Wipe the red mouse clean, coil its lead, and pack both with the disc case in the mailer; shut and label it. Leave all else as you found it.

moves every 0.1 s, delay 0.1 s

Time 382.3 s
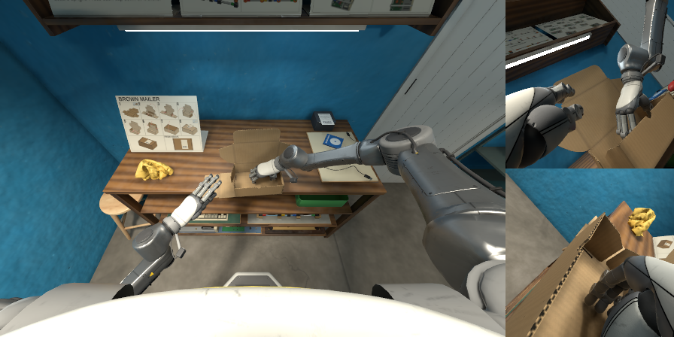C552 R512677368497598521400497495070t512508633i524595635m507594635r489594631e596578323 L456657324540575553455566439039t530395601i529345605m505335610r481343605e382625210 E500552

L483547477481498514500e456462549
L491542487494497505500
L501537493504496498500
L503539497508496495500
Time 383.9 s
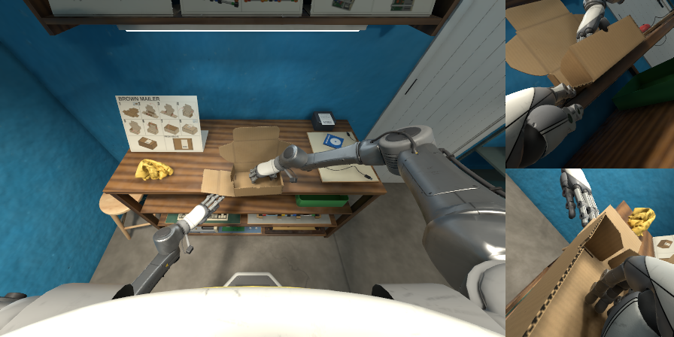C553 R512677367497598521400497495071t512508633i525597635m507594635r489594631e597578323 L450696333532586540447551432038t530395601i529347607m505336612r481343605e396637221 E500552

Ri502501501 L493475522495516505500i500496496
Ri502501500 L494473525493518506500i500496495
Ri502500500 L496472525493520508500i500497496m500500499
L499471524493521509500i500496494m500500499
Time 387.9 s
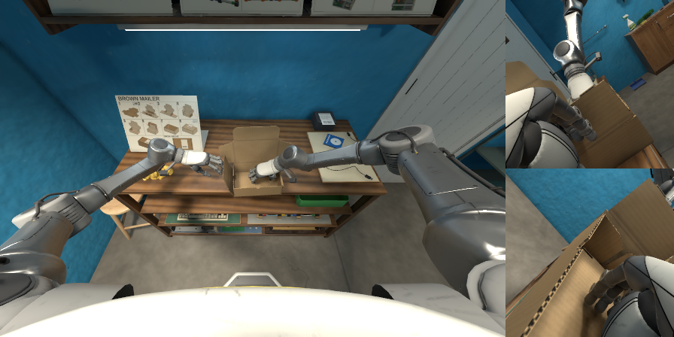C553 R512677367496598521400497496070t512508633i525594635m507594635r489594631e597578322 L454657363542591502409542496044t515469635i524414638m507403635r489397631e376604289 E500552

L512502500501500487500t496524500i501492498m500507500r500510500
L514502500501500489500t498512501i501502499m500514500r500517500
L515502500501500490500t500503500i501503500m500509500r500507500
L516502500501499490500t500502500i500499500m500503500r500501500
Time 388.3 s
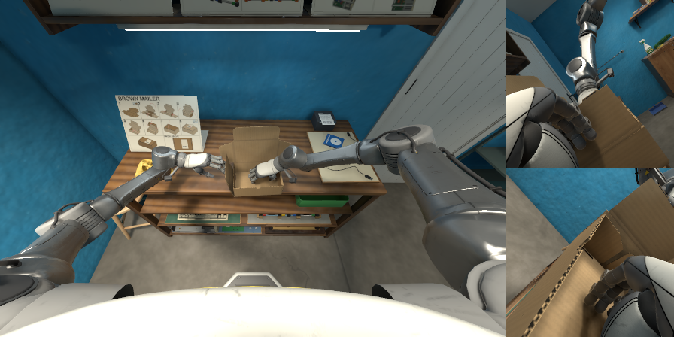C553 R512677367496598521400497495070t512508633i525594635m507594635r489594631e597578322 L460657363559581503419559496053t513484634i525414636m507416635r489413631e383612287 E500552

Ri502492501 L516500501500499493500t499508500i500492500m500492500r500492500
L515498500t500499500i500501500m500497500r499500500
L515497500t500501500i500499500m500495500r499500500
L515497500t500498500i500501500r500502500
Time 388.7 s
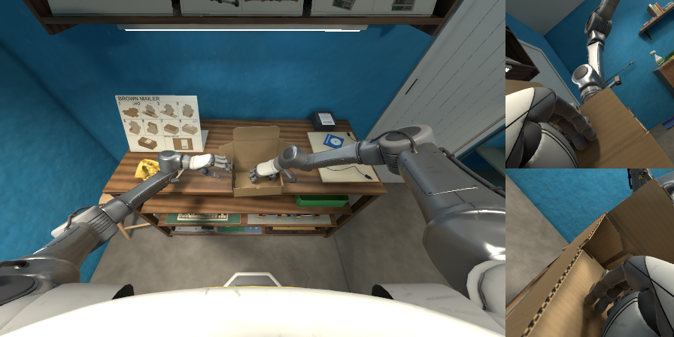C553 R512677367496598521400497495070t512508633i525594635m507594635r489594631e597578322 L466657364565576503424565496057t512487634i525412636m507414635r488411631e388616286 E500552

L515499500i500498500
L515500500t500499500i500499500m500501500r500501500
L515500500t500496499i500501500m500501500r500502500
L515501500t501492499i500503500m500502500
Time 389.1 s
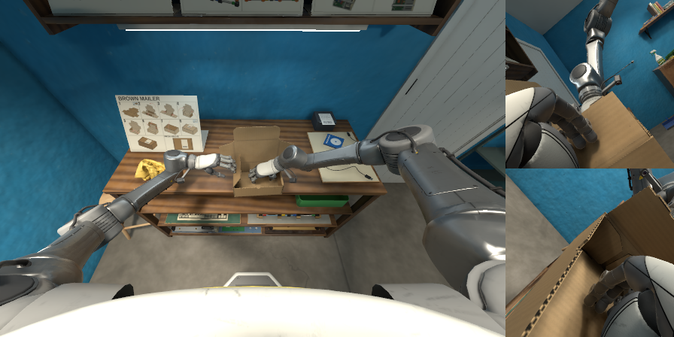C553 R512677367496598521400497495068t512508633i525591636m507594635r489594631e597578322 L472657364565576503424565496056t513486634i525416635m507413635r489412631e390617288 E500552

L516506501t500499500i500497500
Ri502496500 L517511501501500500500
L514510500500500503500i501494501m500498501
Ri502497500 L509508500500500508500t500501500
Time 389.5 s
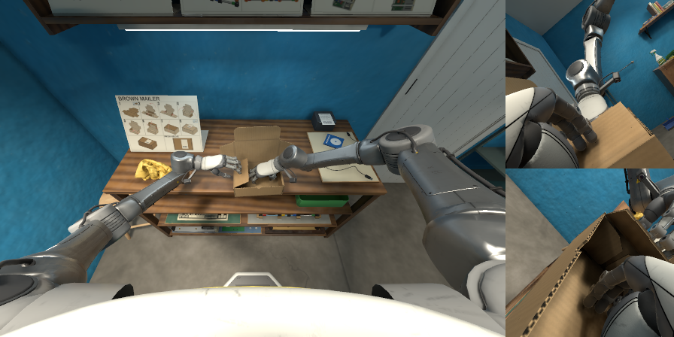C553 R512677367496598521400497495068t512508633i525591635m507594635r489594631e597578322 L478660364565576503424565496052t513484634i525414635m507416634r489413631e394619289 E500552

L505505500500500511500i500501500
Ri502497501 L504504500499500512500t500499500i500501500m500500501r500501500
Ri502498501 L503504499499500512500t500498500r500502500e498490510
L503505499499500512500t500493500i500503500m500502500r500503500
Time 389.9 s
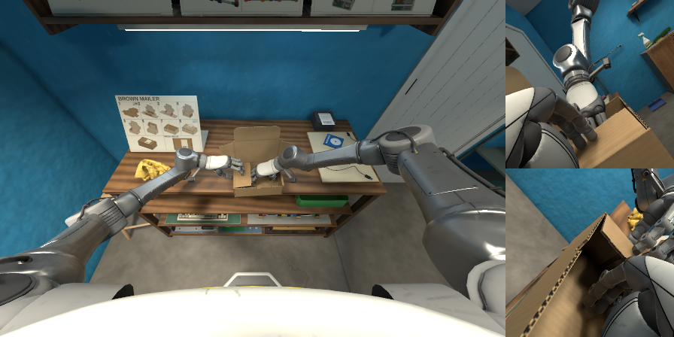C553 R512677367497598521400497495068t512508633i525592635m507594635r489594631e597578322 L479662365553585503415553496054t513484634i525414636m507414635r489414631e392616292 E500552

L503507499499500512500t501485498i499508499m500505499r500503500
L503510500499500512500t502477495i499513498m500508499r500504500
L502511500499500513500t502472492i499517497m500510499
L502510500499500513500t501482495i499511498m500507500r500505500
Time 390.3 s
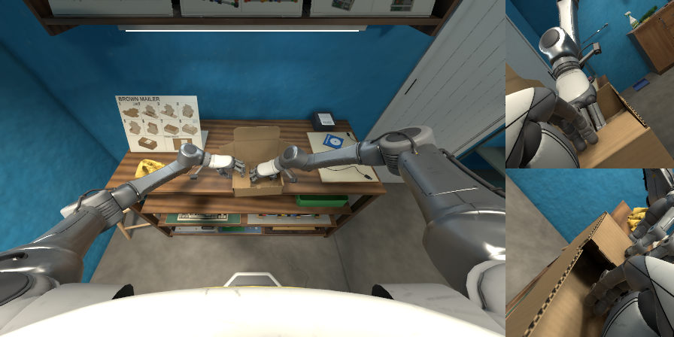C553 R512677367496598521400497496067t512508633i525594636m507590636r489594631e597578322 L479664365538592502408538495038t515473633i525420635m507418634r489418631e391611297 E500552

L503508499499500513500t499492499m500505500r500505500
Ri501499500 L504507498499501513500t498496500i499506499r500506500
L504506499499501512500t498495500i499507499m500504500r500505500
Ri501500500 L502505499499500510500t499491498i500506500m500504500r500505500
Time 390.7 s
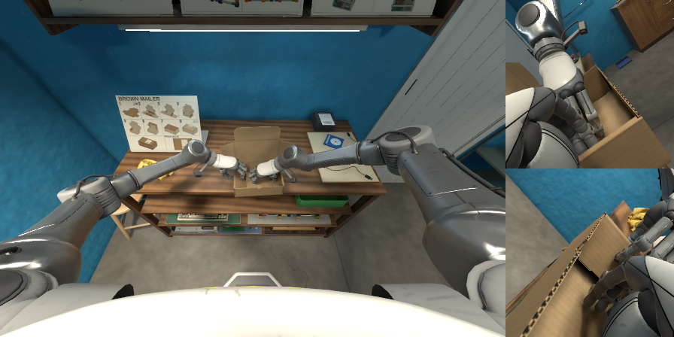C553 R512677367496598521400497495068t512508633i525592635m507594635r489594631e597578322 L479667365520598501402520495024t516466632i524427634m507425634r489424631e391604303 E500552

L500505499499500510500t499488497i500506500m500504500r500504500
Ri501500501 L499505499499500510500t499486496m500504499r500503500
L500504499499500509500t499486496i500507498m500504499r500503500
L500504499500500508500t498487496i500508498m500505499r500503500
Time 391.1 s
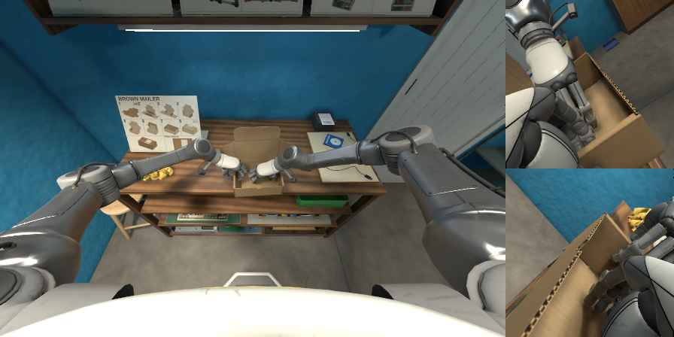C553 R512677367497598521400497495069t512508633i525592635m507594635r489594631e597578322 L478669365506600500400506495016t517462631i524430634m507429634r489429631e392597309 E500552

Ri502501500 L500504499500501507500t498487496i499509498
L498505499499501507500t498485495m499505499r500504499
L498505499499500505500t498483494i499510497m499505499
Lt498482494i499511497m499506499r500504499
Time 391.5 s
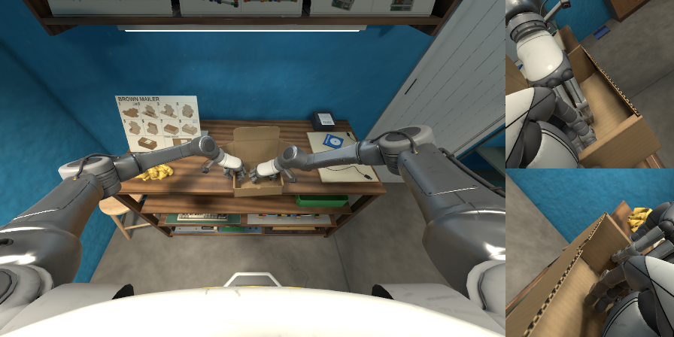C553 R512677367496598521400497495069t512508633i525594635m507594635r489594631e596578322 L478669365497600500400497495015t517462632i524431634m506430634r489431631e393593313 E500552

Lt498480493i499511497
Lt498479492i499511497m500506498
L497506499t498482493i499510497m500506498
L498508500500500500500t499492497i500504499m500503499r500501500
L499511502500500498500t500501500i499500500m499500500r500499500
L500513504500500497500i500499500m500499500
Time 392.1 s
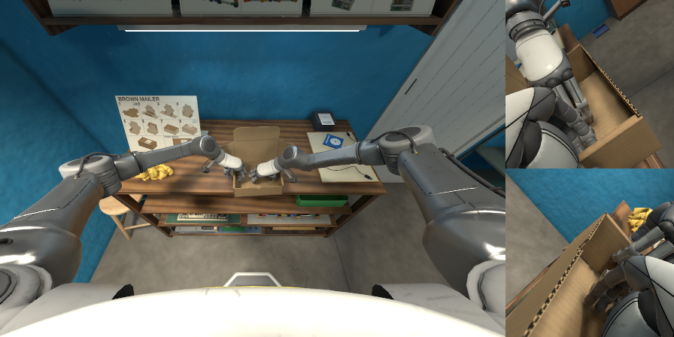C553 R512677367497598521400497495069t512508633i525594635m507594635r489594631e596578323 L478669365497600500400497495015t517462632i525431634m506431633r489431631e393593313 E500552

L501514504499499497500
L502510503t500498500i500501500
Ri502500501 L501507501t500499499i500499500m500499500r500499500
L501506499501500500500t500499499i500497500m500496500r500496500
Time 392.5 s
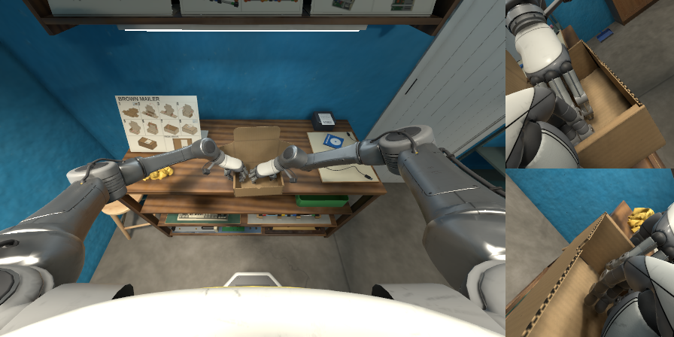C553 R512677367496598521400497495069t512508633i525593635m507594635r489594631e597578322 L479673366501600500400501494023t516467633i525429634m506429634r489429632e396597312 E500552

L501507499
Ri502501501 L502506499
L502505500t499504501i500496501m500497502r500502500
Lm500502501r500506500
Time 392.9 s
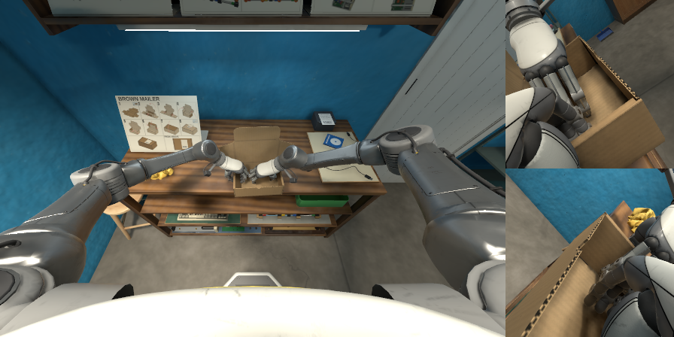C553 R512677367496598521400497495069t512508633i525593636m507594635r489594631e597578322 L480675366501600500400501494028t515469633i525425634m506425634r489425632e397598311 E500552

L499501499m500503501r500501500
Lm500505500
Ri502501500 L497500500t500501500m500504500
L497500500t501489498i500506499m500503499r500503499
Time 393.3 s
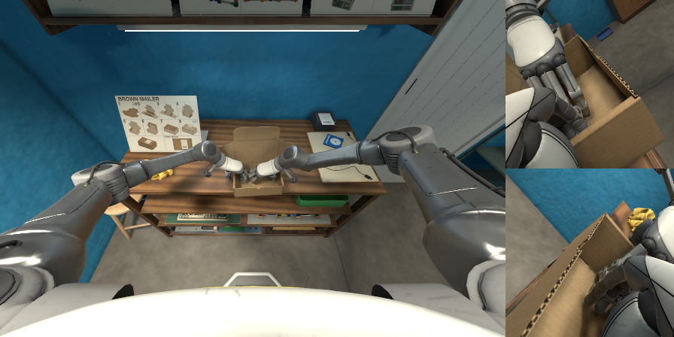C553 R512677367496598521400497495069t512508633i525593636m507594635r489594631e596578322 L480676366501600500400501495033t515473634i525422635m506426635r489427632e397599311 E500552

L496500499t502474492i499514497m500507497r500505499
Ri502501500 L496500499t504463485i498521494m500512495r500506498
L497499499t503467485i498518494m500512495r500507498
L497499499t503468486i498519494m499514495
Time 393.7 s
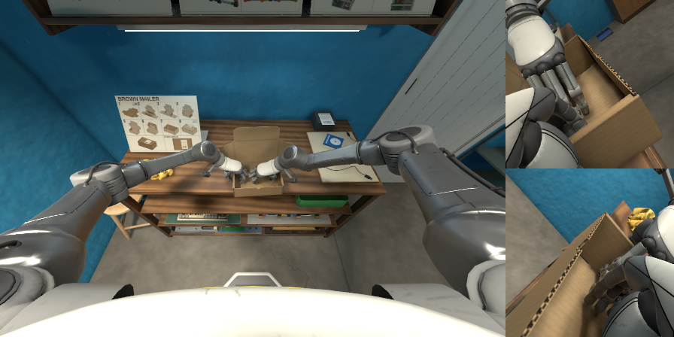C553 R512677367496598521400497495069t512508633i525594636m507594635r489594631e596578322 L478676366501600501400501495022t516465632i525427635m507426635r489427631e396599311 E500552

L498498499t502470487i499517495m499512497r500506499
Lt502473488r500504499
Lt501475488i499514495m500508498r500502500
Ri501504500 L502497499t501474487i498515495m500509497r500502500
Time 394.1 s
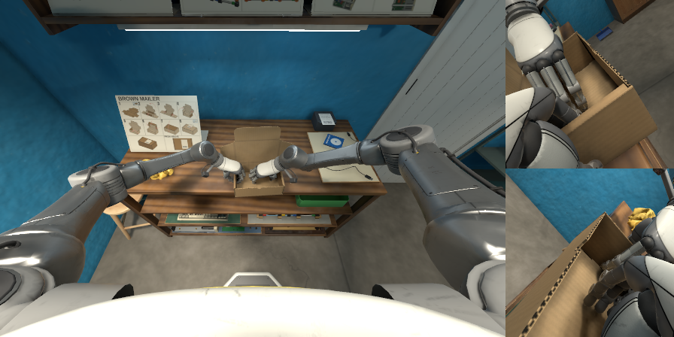C553 R512677366496598521400497495068t512508633i525592635m507594635r489594631e597578322 L477677366501600500400501494004t518456631i524436633m506435633r489434630e396599310 E500552

Lt501473487m500509497
L502498499499500501500t501472486m500510496r500502500
Ri501504501 L502499499499500503500t501471486i498516494m500511496r500503499
L502500499500500505500t501471486m499511496
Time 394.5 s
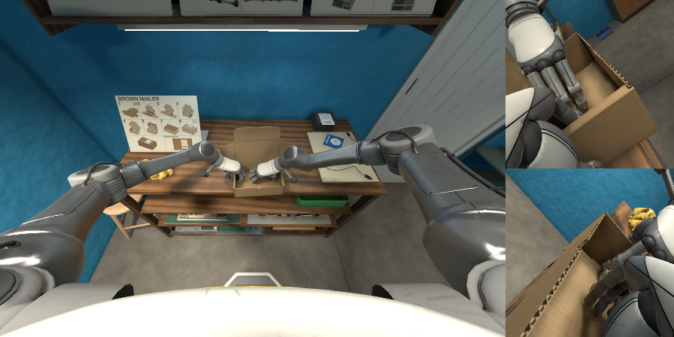C553 R512677366497598521400498495069t512508633i525593635m507594635r489594631e597578322 L477676366500600500400500494004t518456631i524437633m507436633r489435630e396599310 E500552

L502501499500500505500t501470485r500503499
L502502499t501470485
Ri502504500 Lt500469484
L500502499500500501500t500469484i499514494
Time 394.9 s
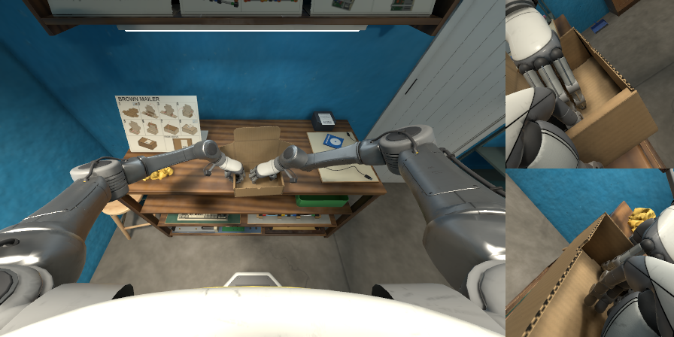C553 R512677367497598521400497495069t512508633i525593636m507594635r489594631e597578322 L477676366495600500400495494004t517457632i523438633m506437634r489437630e397596313 E500552

Ri502505500 Lt500469484
Lt500469484
L500502499500500500500t499474488i499512496m500509496
Ri502505500 L500500499502500498500t499488496i499505499m500504499r500501500
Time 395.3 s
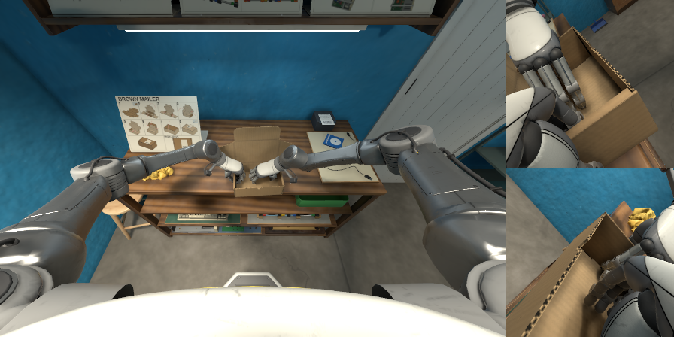C553 R512677367496598521400497495069t512508633i525593635m507594635r489594631e597578322 L477676366494600500400494494004t517457632i524438633m506437634r489437630e397596313 E500552

L500497499504500495500t500501500i499500500m500499500r500499500
L500494499506500493500i500499500
Ri502505500 L500493500507500493500t500500499r500498500
L500493500509501493500t500499499i500499500m500499500
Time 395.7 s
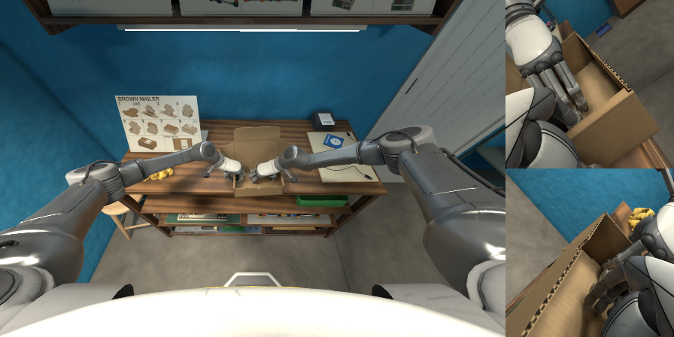C553 R512677367496598521400497495069t512508633i525593635m507594635r489594631e597578322 L478675366500600505400501494008t517461633i524437634m506436634r489436630e394598310 E500552

L499493500512501493500t500500499i500498500m500498500r500497500
L499494501514501493500t500500499i500497500m500497500r500497500
L499495502515502494500t500498499i500500499m500499500r500501500
L498496502516502494500i500502499r500501500
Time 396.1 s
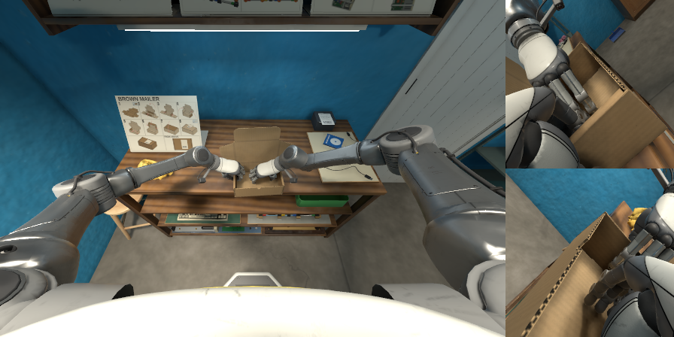C553 R512677367496598521400497495069t512508633i525593635m507594635r489594631e597578322 L478672367511597521401511497012t517463632i524435634m506434634r488433630e388601303 E500552

L498497501516502494500t501496499i500503500m500501500r500502500
Ri501506501 L499499500516502495500
L499500501517502496500
L500500501517503497500t501496499
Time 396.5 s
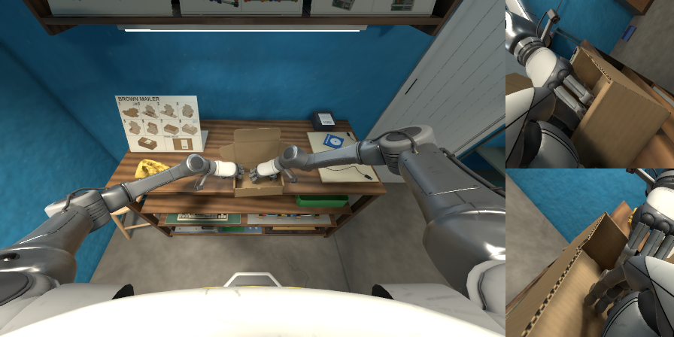C553 R512677367497598521400497495069t512508633i525593635m507594635r489594631e597578322 L477671369519588542402520504010t517462632i524437634m506435634r488435630e385609294 E500552

Ri502506500 L500501501517503497500
L500501501517502497500
Ri502506499 L499501501517502497500t499504502i500496502m501498502r500498501
L500502501512502498500t499507502m501501501r500502501
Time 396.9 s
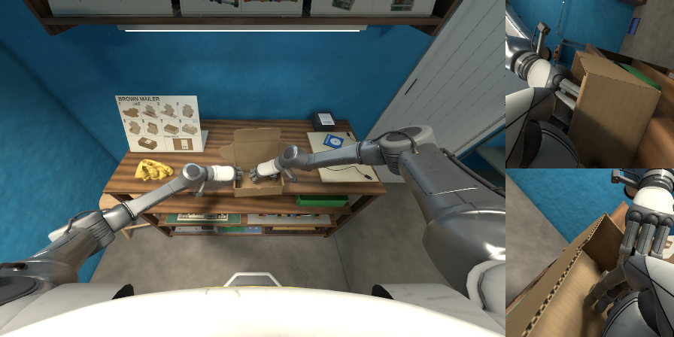C553 R512677367496598521400497495069t512508633i525593636m507594635r489594631e597578322 L477670371525574562403522513009t517461632i524437634m506435634r488435630e387619282 E500552

Ri502507499 L501503500m500503501
Lm500505500r500504500
Ri502506500 L499502499m500505500r500504500
L499502499m500505500r500504500
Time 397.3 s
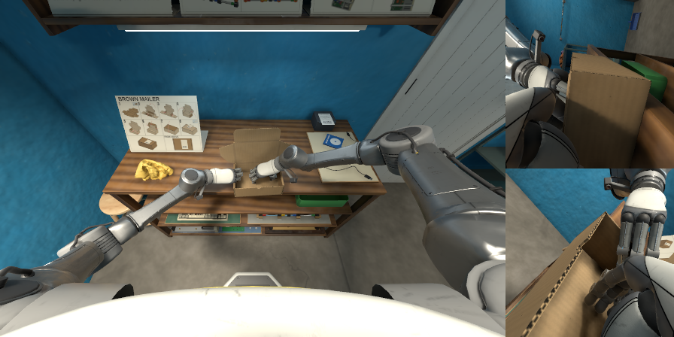C553 R512677367496598521400497495070t512508633i525594635m507594635r489594631e596578322 L477671371528567569404522517016t516467634i524433636m506437635r489437631e390625276 E500552

L499502499m500505500r500502500
L499503500t500496499i500504499m500501499r500501500
L499504500t501491498i500507498m500502498r500502499
L499505500t501486496i499509497m499503497
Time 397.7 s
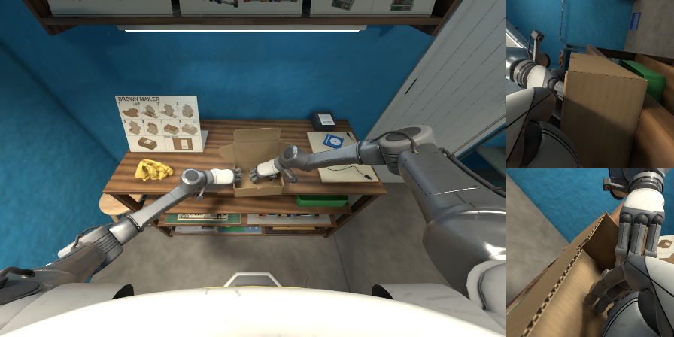C553 R512677367497598521400497495070t512508633i525594635m507594635r489594631e596578322 L477672371528567569404522517014t516467634i524433636m507440636r488439631e390626275 E500552

Ri502505501 L499506499t501489497
L499507499t500489497i500503499m500503499
L499509499t500489497m500503499
Ri502505500 L498510499t500490497i500501500
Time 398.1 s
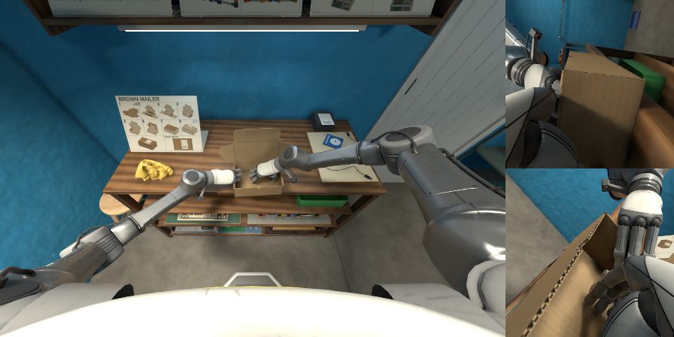C553 R512677367497598521400498495070t512508633i525594636m507594635r489594631e596578323 L477673372527567569404522516007t516463633i524440634m506441634r488439631e391626276 E500552

L498511499t500489497r500502499
Ri502504500 Lt501489497i500503499r500501500
L498509499t501490497
L498509500502502499500t501490497
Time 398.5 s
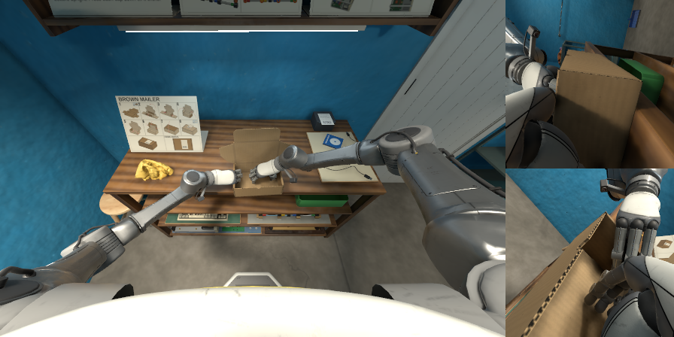C552 R512677368496598521400497495070t512508633i525594636m507594635r489594631e596578323 L477674372526568568404522515007t516463633i524440634m506441635r488439631e391626277 E500552

Lt501490497
Lt501490497r500502499
Lt500491497m500502499
Ri502503500 L499507500497500503500t500496499i500501500m500501500r500501500
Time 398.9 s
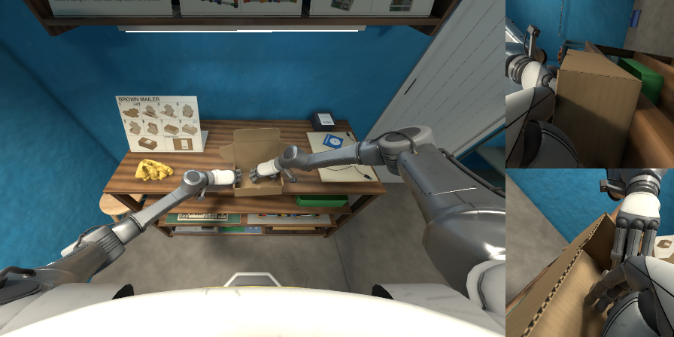C552 R512677368496598521400497495070t512508633i525594636m507594635r489594631e596578323 L477674372526568568404522514007t516463633i525440634m506441635r488439631e391626277 E500552

L501505501492498508500t500501500i500499500m500499500r500499500
L502501502489496511500
Ri502504500 L502498502488495511500t500502500r500499500e490447555
L502495501487494511500i500499500m500499500r500498500e500451549
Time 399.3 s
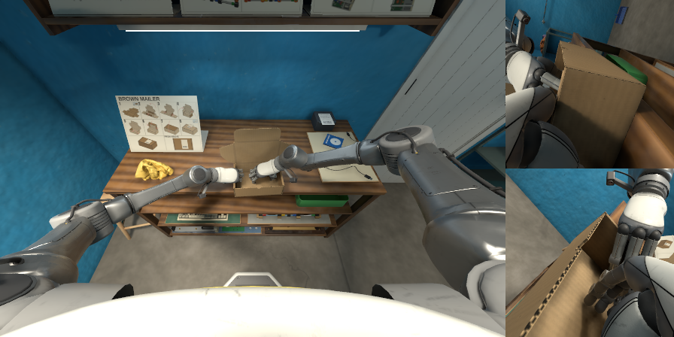C553 R512677367496598520400497495069t512508633i525593635m507594635r489594631e597578322 L478675372513579559401511507009t516464633i525439634m506439635r488439631e386613290 E500552

Ri501505500 L502495500486494511500t500503500i500498500m500498500r500497500e508463540
L500495499494498504500t499505500i500494500m500493500r500493500e504484516
L499496497505503495500t499505501i500493501m500491500r500491500e495509489
Ri501504500 L497498497512506490500i500493501m500492500e493531466
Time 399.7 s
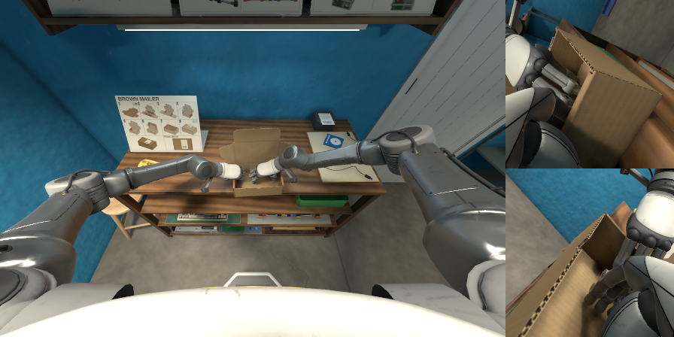C553 R512677367496598520400497495070t512508633i525594635m507594635r489594631e596578322 L477674371503586550400503501017t516468633i525435634m506435635r488433631e386599304 E500552

L497500497514507488500i500496501
L497500498515506488500i500498501
Ri501504500 L497500498515506488500t500501501i500498501m500498501r500499500
R501505499 L497489497511504492500t499504500i500495500m500495500r500495500
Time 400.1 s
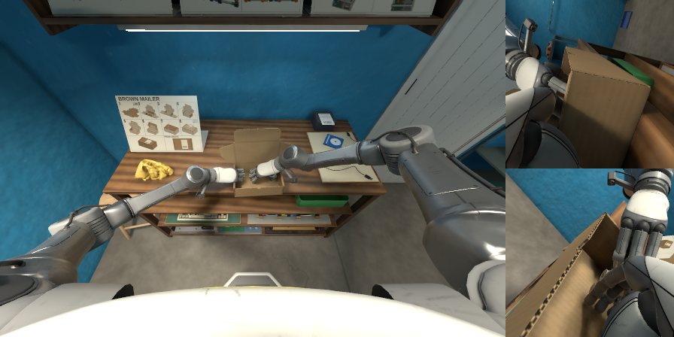C553 R512677367497598521400498495069t512508633i525593635m507594635r489594631e597578322 L478673371523573564403519513025t515470634i525429635m506429635r488428631e386616286 E500552

R501504499 L498475494506501496500t499507500i500492500m500492500r500492500
R507503505 L497461492t498510500i500489500m500490500r500490500
R515503512500501498500 L494454489500499500500t499508500m500492500r500492500
R521503517501502498500 L487457486496494499500
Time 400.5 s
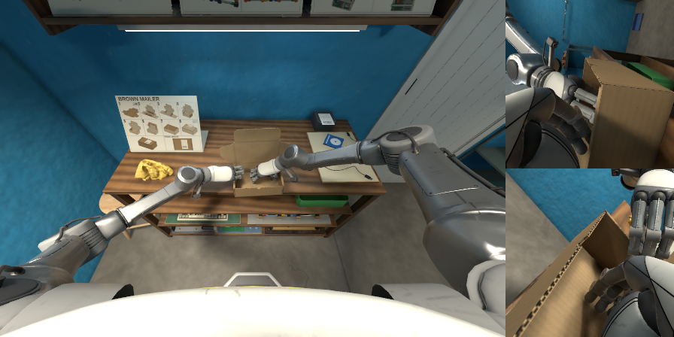C553 R514677368497598520400498495072t512508633i526599635m507594635r489594631e597578322 L477661368528567569404523516043t514479634i525419635m506419635r488419631e383619278 E500552

R523503517501502498500i499495501 L481467484492488497500
R520503514i499493501 L483478485490486496500t500501500
R516503511i499491501 L485485487491488495500e481419539
R514503510501501498500i499491501 L483489490492489496500e491436528
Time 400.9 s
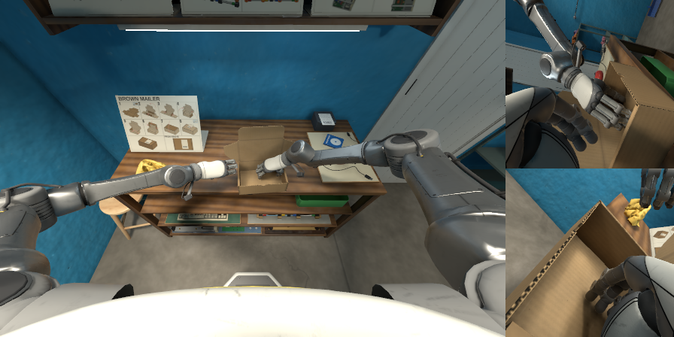C553 R522677375498598520400498497071t512509634i525599635m507594635r489594631e600579320 L469649362520573566404528498049t513482634i525417635m506416635r488416631e367591288 E500552

R514503508t500500501i499491501 L483492490492489497500e494458513
R517503511501502498500i499490501 L478490487490486497500
R521503515i499489501 L471487484487481496500
R523504516501502498500i500491500 L466486482485478495500
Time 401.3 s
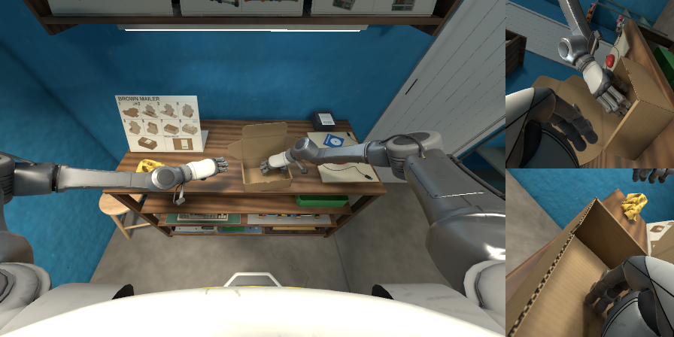C553 R527677379498598521400498498069t512509634i524595636m507594635r489594631e601580319 L459645357512581557409531474049t513482634i525417635m506416635r488416631e363568295 E500552

R524504517501502498500t500501500i500497500m500499500 L465486482485477494500
R525504518t500507500i500496500m500497500 L463487482485478494500e485469480
R524504518500502498500t500513499i500493500m500495500 L458487483486478495500e484469474
R518504513t500511499i500492500 L450487483488479494500e481472462
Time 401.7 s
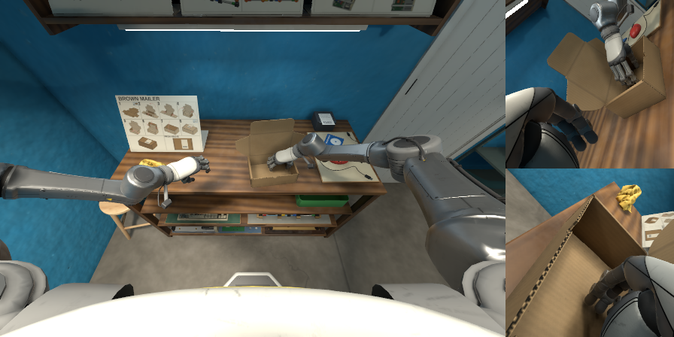C553 R536677387498598520400498500064t512513635i525595635m507592635r489594631e601582318 L443639349503592540426529439049t513482634i525417635m506416635r488416631e356554287 E500552

Rt499503499i500493500m500499500 L442488483490480493500e481473453
Rt498491500i500496500m500502500r500497500 L437488483491480493500
Rt498487500i500499500m500504500r499500500 L435489483491480493500
Rr500501500 L434489484491480493500
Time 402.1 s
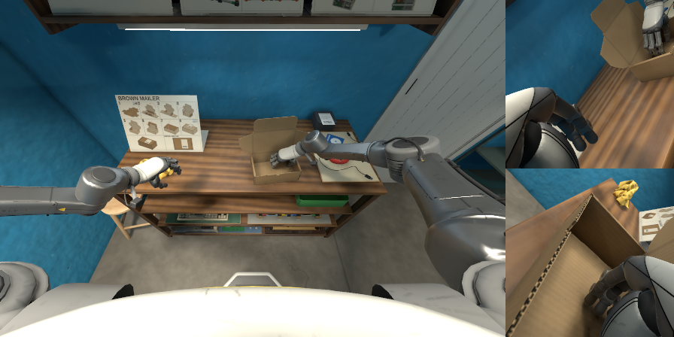C553 R539676389499598520400498501060t513515634i525594635m507591635r489593631e601582318 L417634341503597526451524416049t513482634i525417635m506416635r488416631e348542268 E500552

Rr500501500 L435490484492481494500
Rt499496500i500499501 L454493488494486496500
L480496494
R504504500501500499500t499496500
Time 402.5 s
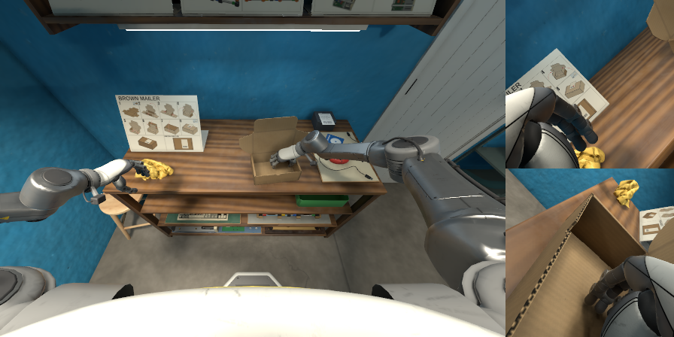C553 R539676389499598520400499501067t512510634i525594635m507593635r489594631e601582319 L395631336506598517474518405049t513482634i525417635m506416635r488416631e346531250 E500552

Rt499496499
Rt499496499 L502500500
R503504499
R501501497500499498500t499495499
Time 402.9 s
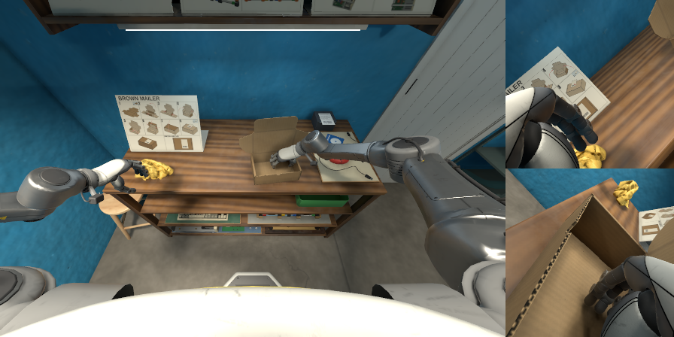C553 R539676389499598521400498501067t512509634i525593636m507593635r489594631e601582319 L394631336506598517474518405049t513482634i525417635m506416635r488416631e346530249 E500552

R494492492500493498500
R488479488501488499500t500501500i501499500m500498500r500498500
R489463490501490500500t501508501i500495500m500495500r500495500
R495455493500495500500t502512501i500492500m500493500r500493500
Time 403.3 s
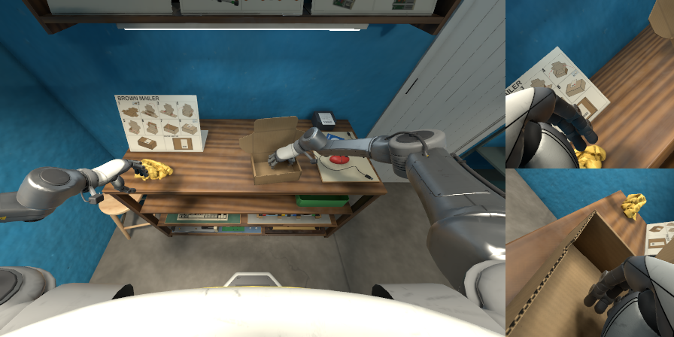C553 R535671386498598521400500490069t511507633i525592636m507592635r489593631e601578319 L394631335506598517474517405049t513482634i525417635m506416635r488416631e346530248 E500552

R504455498501497501500t502512501i500490500r500491500
R513462501504498503500t501503500i500496500m500495500r500495500
R527476503510497508500t500503500i500496500m500495500r500495500
R539490505515496512500t501503500i500496500m500495500r500495500
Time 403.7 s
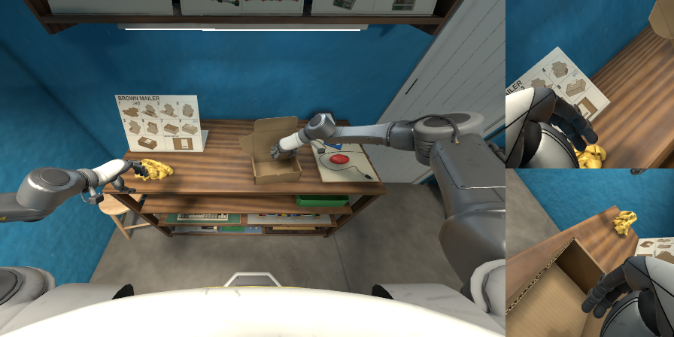C553 R538654386494596526401498486050t513518634i525583636m507585635r489584631e609566319 L394631335506598517474518405049t513482634i525417635m506416635r488416631e346530249 E500552

R543500506518496513500m500495500r500495500
R538506507519496513500t500500499m500499500
R524516507518496511500t500506499i500496499m500498499
R511525506517497508500t500502500i500500499m500499500
